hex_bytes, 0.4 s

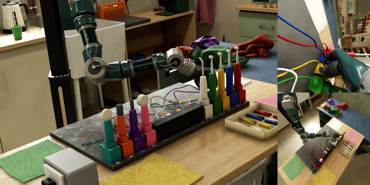R 249 648 1681, 38 82 -43, 76 0 65, 0, tips 17 36 124, 16 57 125, 7 45 62, -10 43 56, -22 42 51. Base. Camera 710, -3 34 94, 100 8 0

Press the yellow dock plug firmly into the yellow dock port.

7E77FA812800800800FFF800800800800800800800800800800800800800800800800800800
